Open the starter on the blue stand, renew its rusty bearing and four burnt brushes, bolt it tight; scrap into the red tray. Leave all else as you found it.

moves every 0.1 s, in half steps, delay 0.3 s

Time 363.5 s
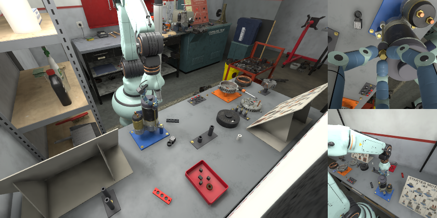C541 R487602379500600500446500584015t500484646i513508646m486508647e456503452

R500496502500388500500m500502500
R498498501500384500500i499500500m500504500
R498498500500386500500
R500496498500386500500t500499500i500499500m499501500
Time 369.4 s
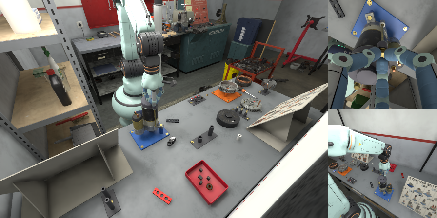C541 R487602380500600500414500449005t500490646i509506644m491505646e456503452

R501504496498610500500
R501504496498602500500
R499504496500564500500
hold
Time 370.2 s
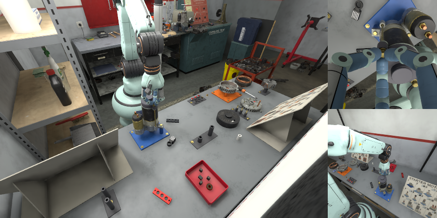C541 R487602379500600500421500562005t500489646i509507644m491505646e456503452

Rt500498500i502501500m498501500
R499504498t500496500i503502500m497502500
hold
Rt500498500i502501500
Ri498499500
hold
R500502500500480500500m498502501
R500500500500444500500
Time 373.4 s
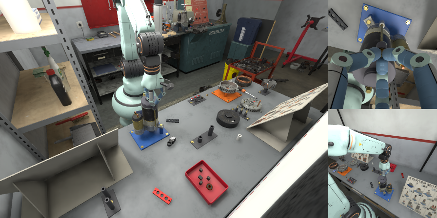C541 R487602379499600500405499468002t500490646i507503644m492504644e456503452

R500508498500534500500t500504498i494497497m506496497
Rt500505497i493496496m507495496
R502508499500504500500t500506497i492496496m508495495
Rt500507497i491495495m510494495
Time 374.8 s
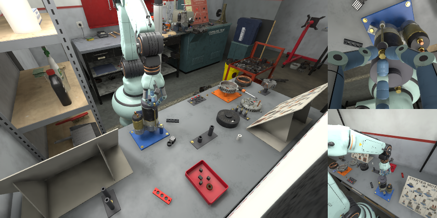C541 R487602379500600500404500529014t500483646i513507645m489507645e456503452

R500492500m500500501
Rm503498499
Rm504498498
hold
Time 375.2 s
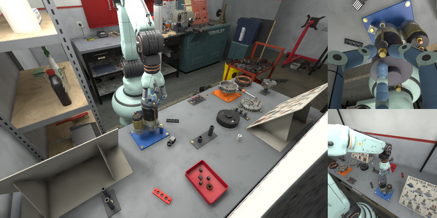C541 R487600379500600500404500529023t500482647i516509647m481511648e456503452

R500502500500476500500
R500506500500432500500m501500500
R500508500500402500500
R500508500500394500500
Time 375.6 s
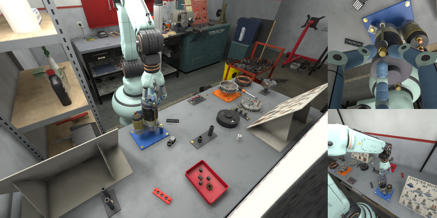C541 R487600379500600500404500529020t500482647i515509647m484509647e456503453

R500508500500394500500
R500506500500392500500
R500504500500416500500
R498504500500460500500
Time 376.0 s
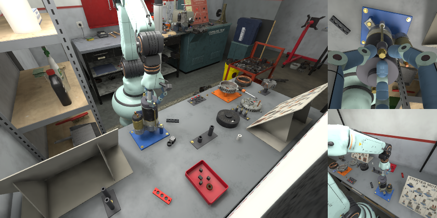C541 R487601379500600500406500467019t500482647i515509647m485508646e456503452

Rm499503502
Rm498504502
hold
Rt500506500i496497500m503501502
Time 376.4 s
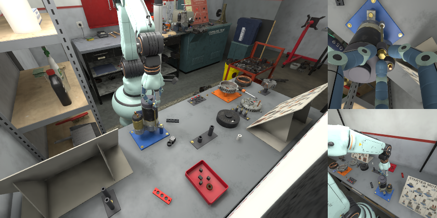C541 R487602379500600500440500420018t500482647i515509647m486506645e456503452

Rm503500501
Rt500506500i496497500
Rt500506500i495497500m504499501
Rt500501500i495497500
Rt500500499i495497500m503499501
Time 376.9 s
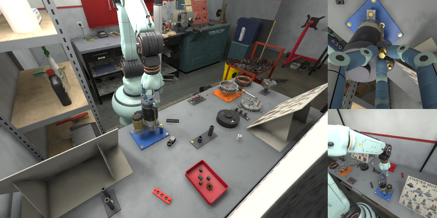C541 R487602379500600500441500420012t500486647i513508647m488506646e456503452

Rt500506497i495497497m503499498
Rt500512494i490494492m509496494
Rt500517492i484491488m515493490
Rm515492490
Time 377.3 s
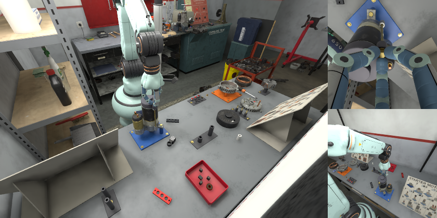C541 R487602379500600500441500420007t500487648i510506648m490505647e456503452

R500504498500524500500
R500504498500566500500t500514493
R500504498500596500500
R500504498500606500500
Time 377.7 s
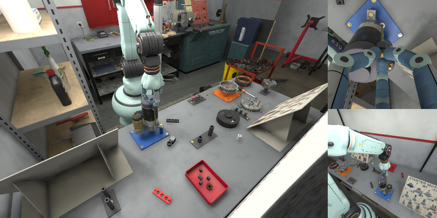C541 R487602379500600500441500420004t500490647i508505646m491505645e456503452

R500504498500582500500m513490492
R500506498500542500500
Rt500509496i489495494m506492496
Rt500506497i493498496m502494498
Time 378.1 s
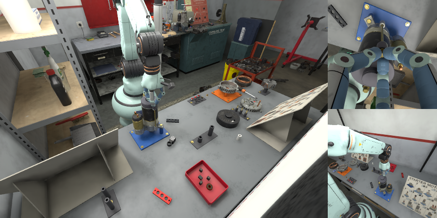C541 R487602379500600500405500468004t500490647i509504646m492506645e456503452

hold
Rt500503498i496499498m501497499
Rt500501500i500499500m501500500
Rt500498500i502500500m499501500
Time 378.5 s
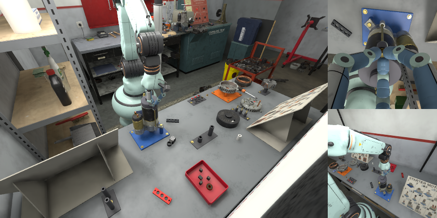C541 R487602379500600500401500485005t500489647i510505646m492506645e456503452

R500504498t500496500i503501500m497502500
Rt500494499i505503500m494503500
Rt500494499i504503500m492503501
Rt500497499m491504502
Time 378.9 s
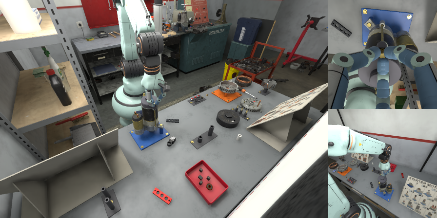C541 R487602379500600500401500485007t500488647i511505646m492506645e456503452

Rt500499500m491504503
R500498502t500501500i500501500m490504503
R500490502m490504504
R500488502m490504504
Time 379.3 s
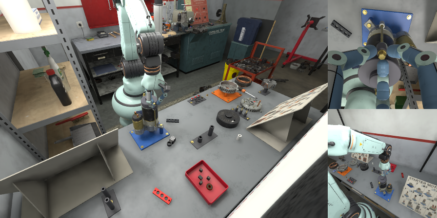C541 R487602379500600500401500485017t500482646i515508646m489508644e456503452

Rm492503503
R498498501
hold
Rm496501501
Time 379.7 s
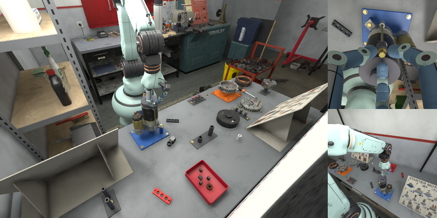C541 R487600379500600500401500485021t500483646i515509646m482510647e456503452

R500506502500490500500m497501501
R500514502500468500500
R500516500500464500500m498502502
hold
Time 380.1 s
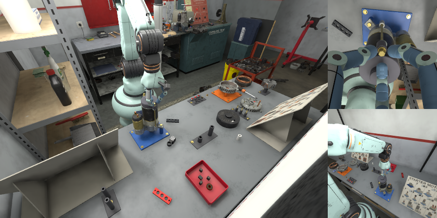C541 R487600379500600500401500485022t500483646i515509646m481510647e456503453

Rm495503503
hold
hold
Rt500504500i496498500m503498501
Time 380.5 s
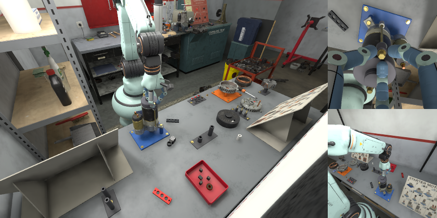C541 R487602379499600500406499467019t500483646i515509646m484509646e456503452

Rm504498500
Rt500504500m504497500
Rt500504500i496498500m504497500
Rt500504500i496498500m504498500
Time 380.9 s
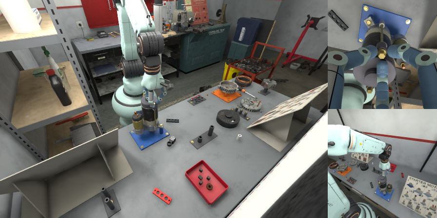C541 R487602379499600500406499467016t500484646i514508646m486508647e456503452

Rt500501500i496498500m504498500
Rt500499500i498499500m504497500
Rt500503498i497498498m503498498
Rt500509496i491494494m508495495
R502506499t500514493i485491490m514492490
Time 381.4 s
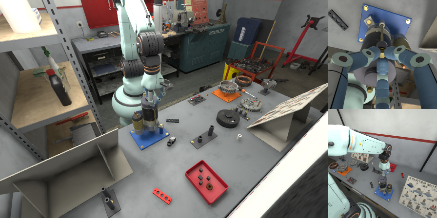C541 R487602379499600500406500467008t500487647i510506647m490506647e456503452

R502504499498522500500t500508497i491495495m508495495
R500504498498564500500t500505498i495496497m505496497
R500506498500594498500
R500506498500606498500i494497497
R500506498500582500500
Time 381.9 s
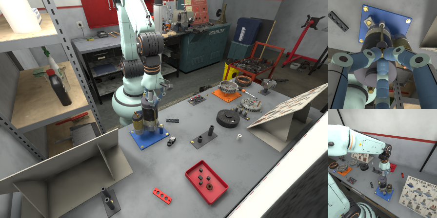C541 R487602379499600500404499473004t500490646i508505646m492506646e456503452

R500506498500540500500i491499497m503492498
hold
Ri491501497m502490497
hold
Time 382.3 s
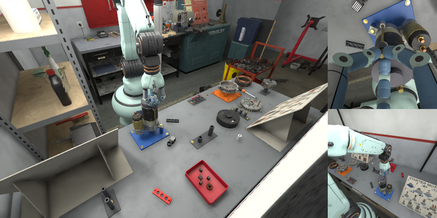C541 R487602379500600500408500538006t500489646i510503646m493509646e456503452

R502506500t500503499i496501499m502495499
Rt500499500i500499500m501500500
Rt500498500i502501500m498501500
Rt500496500i504502500m496502500
Rt500495500i505504500m493502501
Rt500495500i505506500m491501502
Rt500497500i502504500m490500502
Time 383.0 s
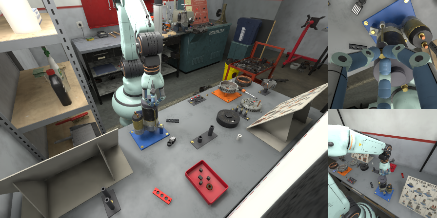C541 R487602379500600500410500543008t500487647i511503646m493510645e456503452

Rt500499500m490500503
R500498500m490499503
R500490500m490500503
R500488500
